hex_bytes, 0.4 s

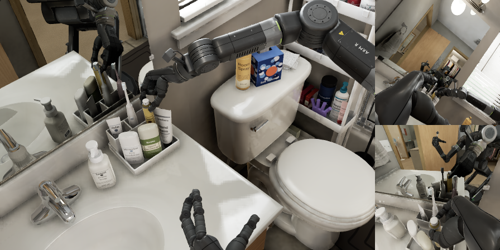R -172 724 781, -46 77 -44, -66 3 75, 12, tips 16 27 124, 15 64 125, 7 45 63, -10 42 56, -22 41 51. L 20 601 358, 25 6 97, 90 34 -26, 96, tips 15 12 123, 21 -106 124, 4 -106 125, -13 -107 122, -28 -104 102. Camera 1720, -6 72 69, 100 8 0

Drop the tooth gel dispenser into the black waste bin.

9BF7F05E0800800800FFF80080080080D7F6800800800800800800800800800800800800800800800800000800800800800800800800800800800800800800800800
